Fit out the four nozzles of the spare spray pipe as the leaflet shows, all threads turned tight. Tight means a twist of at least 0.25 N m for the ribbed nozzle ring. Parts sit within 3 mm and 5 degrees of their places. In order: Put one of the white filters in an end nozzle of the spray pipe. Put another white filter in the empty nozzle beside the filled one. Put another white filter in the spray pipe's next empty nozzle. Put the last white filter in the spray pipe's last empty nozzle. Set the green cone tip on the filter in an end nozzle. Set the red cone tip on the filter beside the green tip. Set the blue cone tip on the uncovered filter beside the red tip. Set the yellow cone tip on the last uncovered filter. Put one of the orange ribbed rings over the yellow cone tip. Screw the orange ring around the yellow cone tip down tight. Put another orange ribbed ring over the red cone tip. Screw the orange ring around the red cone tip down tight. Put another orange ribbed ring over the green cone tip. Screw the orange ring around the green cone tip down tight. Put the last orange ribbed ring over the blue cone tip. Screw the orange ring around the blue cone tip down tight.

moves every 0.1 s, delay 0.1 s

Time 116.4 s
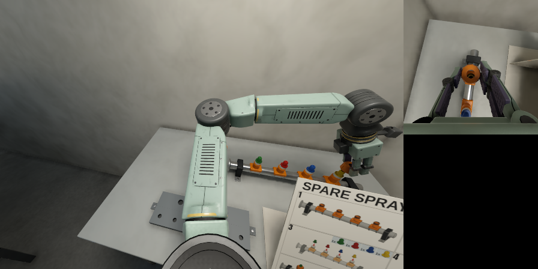C540 R627597315551586496491501400039e510558329

R500518499
R501516500
R500514500
R500512500
R500507500
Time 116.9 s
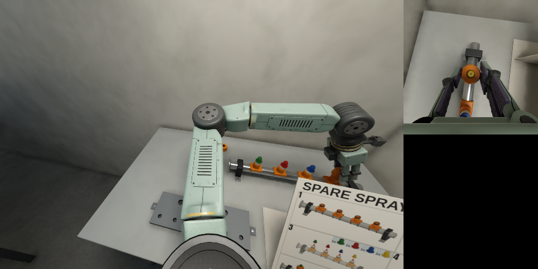C540 R627605315550586495491500400039e507562330

R500503500
hold
hold
R500503500500500500517
hold
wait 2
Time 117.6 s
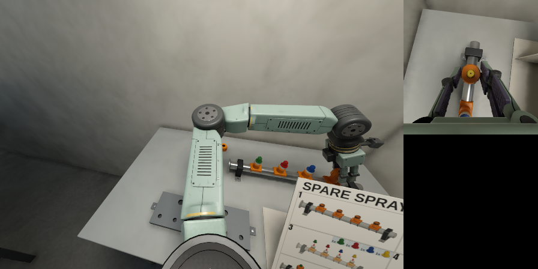C540 R627606315550586495491500400043e507564330

R500499500
hold
R500499500500500504500
R500497500501500511500
R501496500502500516500
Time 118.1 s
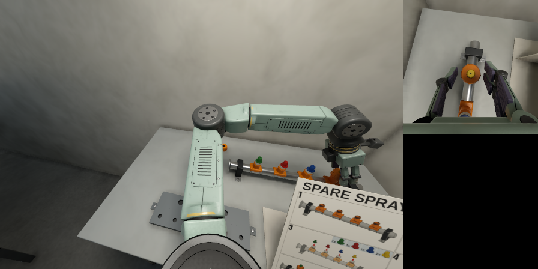C540 R627606315549587495491500400056e508563330

R501497500502500519500
R501500500502500519500
R501502500502500519500
R500504500502500518500
R500506500502500518500
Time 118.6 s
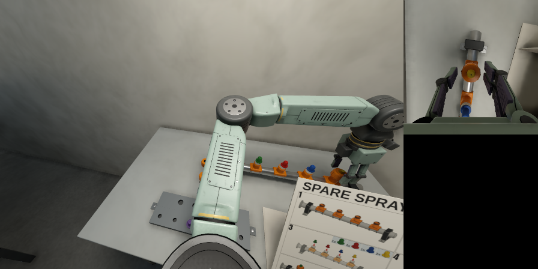C540 R627606315516599498491500400056e529553324

R500506500500488514500
R501503499500467508500
R500501500500449502500
R500500500500443500500e500498499
R500500500500443500500e499503501
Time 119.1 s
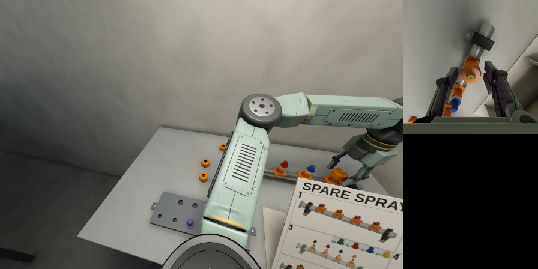C540 R627608315500600500530500405056e537550320

R500501500500444500500
R500500500500443500500e499502501
R500500500500442500500
R500500500500443500500e500498499
R500500500501443500500e500498499
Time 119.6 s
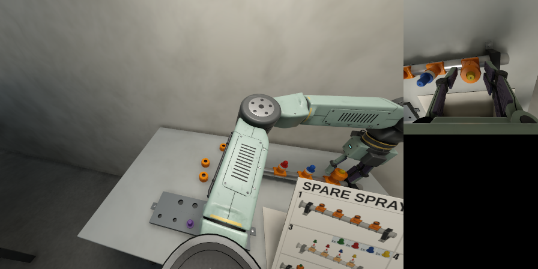C540 R627608315500600500597500474056e537551320

R500500499500455500500e500506502
R500500500500477500500
R500500500500493500500
hold
R500500500500500500477
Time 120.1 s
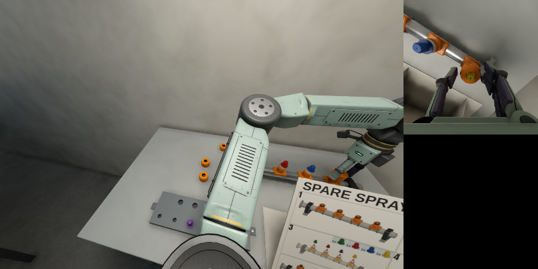C540 R627607315500600500594500534056e537551320

hold
hold
hold
hold
hold
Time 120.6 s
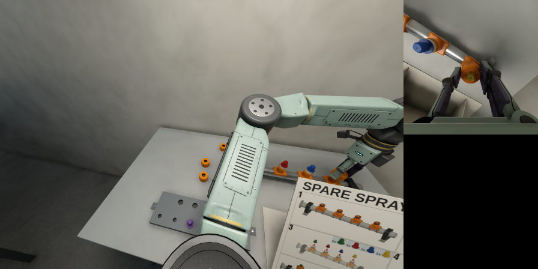C540 R627607315500600500594500534039e537551320

hold
hold
R500500500500512500490
R500500500500534500500
R500500500500551500500
R501500500500558500500
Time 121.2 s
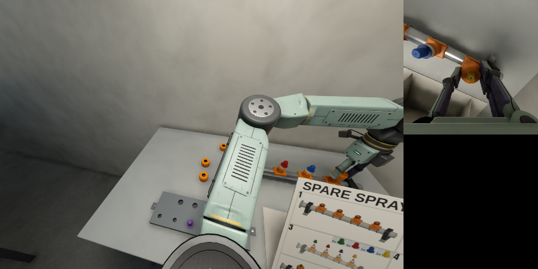C540 R627607315500600500599500515038e537552320

R500500500500559500500
R500500500500559500500
R500500500500559500500
R500500500500558500500
R500500500500558500500
